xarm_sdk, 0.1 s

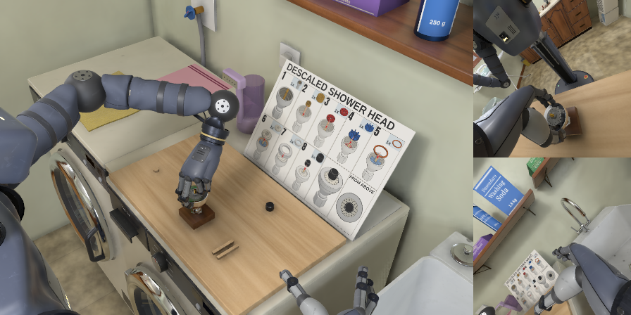R 457 -273 315, 50 86 -10, 86 -51 -7, 96, tips 15 -12 123, 21 106 124, 4 106 125, -13 107 122, -28 104 102. L 496 184 103, 0 0 -100, 92 39 0, 56, tips 18 -12 125, 23 -83 126, 5 -82 126, -10 -43 56, -22 -41 51. Camera 88 -569 930, 44 63 -64, 82 -57 0
right.set_servo_cartesian([457.4, -273.3, 315.4, -145.8, -83.3, 25.3])
right.set_gripper_position(850)
right.move_thumb(15.0, -12.0, 123.1)
right.move_index(21.1, 105.6, 124.2)
right.move_middle(3.9, 106.3, 125.3)
right.move_ring(-12.5, 106.7, 121.6)
right.move_little(-28.1, 104.3, 102.2)
left.set_servo_cartesian([495.9, 183.7, 103.1, 179.9, 0.3, 112.9])
left.set_gripper_position(494)
left.move_thumb(18.0, -12.0, 124.6)
left.move_index(23.0, -83.1, 125.6)
left.move_middle(4.8, -82.3, 125.6)
left.move_ring(-9.9, -42.9, 55.9)
left.move_little(-21.7, -41.5, 51.1)

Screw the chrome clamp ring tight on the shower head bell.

right.set_servo_cartesian([457.4, -272.8, 315.5, -146.0, -83.3, 25.5])
left.set_servo_cartesian([496.6, 184.6, 109.0, 179.9, 0.3, 113.9])
left.set_gripper_position(541)
left.move_thumb(17.9, -9.8, 124.6)
left.move_index(23.0, -87.1, 125.6)
left.move_middle(4.8, -85.3, 125.6)
left.move_ring(-10.0, -43.2, 55.7)
left.move_little(-21.4, -41.5, 51.1)
